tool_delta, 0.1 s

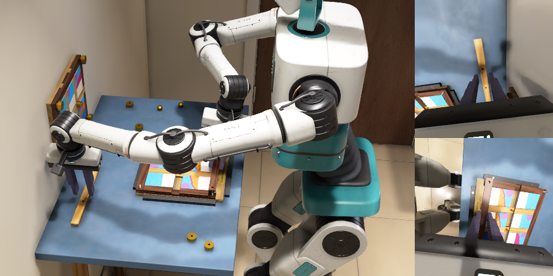R 43 1152 1405, -15 99 2, -98 -15 11, 19. L -316 1167 1304, 2 97 22, -99 0 11, 31. Base. Camera 1207, 1 60 80, 100 -1 0

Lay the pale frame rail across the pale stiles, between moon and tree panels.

R500500503500500500490 L503501512500500500500 B500500500
